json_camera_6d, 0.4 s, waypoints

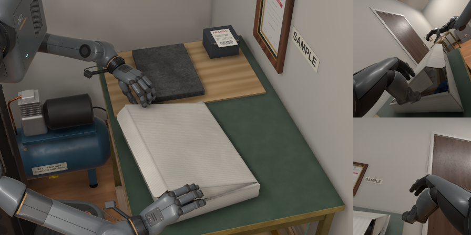R 26 208 1359, 66 -8 75, 59 -55 -58, 58, tips 17 9 124, 27 85 125, 6 84 124, -16 84 121. L -119 -49 1739, 42 88 24, -59 6 80, 43, tips 17 -17 123, 26 -77 125, 6 -77 125, -15 -77 121. Camera 2077, 0 -75 -67
{"right": {"position": [0.026, 0.208, 1.359], "rotation": [-0.463, -0.829, 0.314, 0.595, -0.554, -0.583], "gripper": 0.058, "thumb": [0.017, 0.009, 0.124], "index": [0.027, 0.085, 0.125], "middle": [0.006, 0.084, 0.124], "ring": [-0.016, 0.084, 0.121]}, "left": {"position": [-0.119, -0.049, 1.739], "rotation": [-0.690, 0.480, -0.542, -0.591, 0.058, 0.804], "gripper": 0.043, "thumb": [0.017, -0.017, 0.123], "index": [0.026, -0.077, 0.125], "middle": [0.006, -0.077, 0.125], "ring": [-0.015, -0.077, 0.121]}}

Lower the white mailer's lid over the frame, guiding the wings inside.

{"right": {"position": [-0.009, 0.161, 1.395], "rotation": [-0.452, -0.801, 0.393, 0.669, -0.596, -0.444], "gripper": 0.070, "thumb": [0.017, 0.003, 0.124], "index": [0.028, 0.090, 0.124], "middle": [0.006, 0.090, 0.124], "ring": [-0.017, 0.090, 0.121]}, "left": {"position": [-0.118, -0.086, 1.721], "rotation": [-0.691, 0.480, -0.540, -0.590, 0.055, 0.805], "gripper": 0.042, "thumb": [0.017, -0.017, 0.123], "index": [0.026, -0.076, 0.124], "middle": [0.006, -0.077, 0.125], "ring": [-0.016, -0.078, 0.121]}}
